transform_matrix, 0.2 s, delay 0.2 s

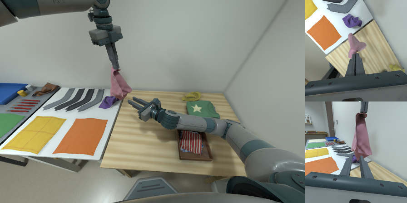R 561 63 225, 71 69 -17, 68 -72 -9, 26. L 655 126 397, 0 0 -100, 79 -61 0, 2. Base. Camera 135 -9 660, 68 -8 -73, -11 -99 0
right matrix: 0.182 0.684 0.707 0.561 0.055 -0.725 0.687 0.063 0.982 -0.086 -0.169 0.225; gripper: 0.026
left matrix: 0.612 0.791 0.000 0.655 0.791 -0.612 0.001 0.126 0.001 0.000 -1.000 0.397; gripper: 0.002
base: 0.000 0.000 0.000

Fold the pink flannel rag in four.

right matrix: 0.166 0.683 0.711 0.578 0.035 -0.725 0.688 0.091 0.985 -0.089 -0.145 0.227
left matrix: 0.611 0.792 0.000 0.655 0.792 -0.611 0.001 0.126 0.001 0.000 -1.000 0.397; gripper: 0.003
base: 0.000 0.000 0.001
